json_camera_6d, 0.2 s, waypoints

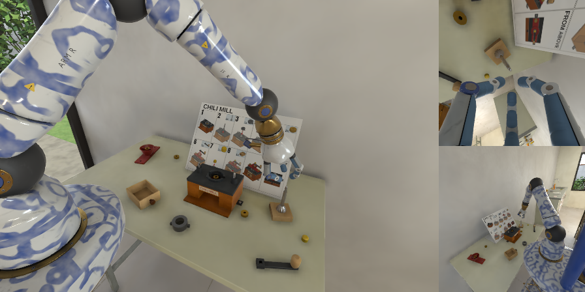R 198 84 598, 41 71 58, 82 -56 11, 26, tips 0 -22 146, 18 10 147, -18 10 147. Base. Camera 530, 3 -88 -47
{"arm": {"position": [0.198, 0.084, 0.598], "rotation": [-0.400, -0.428, 0.811, 0.822, -0.559, 0.110], "gripper": 0.026, "thumb": [0.000, -0.022, 0.146], "index": [0.018, 0.010, 0.147], "middle": [-0.018, 0.010, 0.147]}, "base": [0.000, 0.000, 0.000]}

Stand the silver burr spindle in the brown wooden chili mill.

{"arm": {"position": [0.201, 0.086, 0.600], "rotation": [-0.400, -0.430, 0.809, 0.838, -0.530, 0.133], "gripper": 0.027, "thumb": [0.000, -0.022, 0.146], "index": [0.018, 0.010, 0.147], "middle": [-0.018, 0.010, 0.147]}, "base": [0.000, 0.000, 0.000]}
